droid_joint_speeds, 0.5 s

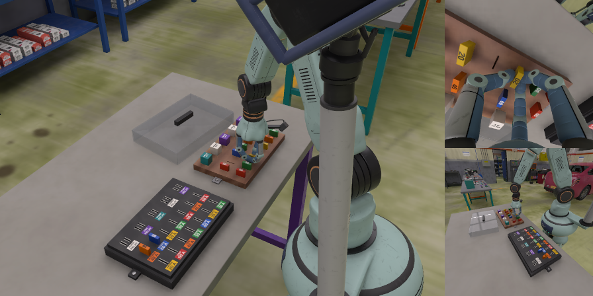R joints 31 18 131 8 27 -129, 293 -188 37, -1 1 -100, 0 100 1, 3, tips 0 -14 145, 7 5 144, -3 5 145. Torso joints 289. Base. Camera -170 766 904, 40 -68 -62, -86 -51 0

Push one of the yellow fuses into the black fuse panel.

[0.00, -0.05, 0.00, -0.01, 0.05, 0.02, 0.66, 0.000, 0.008, -0.009, -0.008, -0.004, -0.015, 0.007, -0.003, -0.015, 0.000, 0.000, 0.000, 0.000]
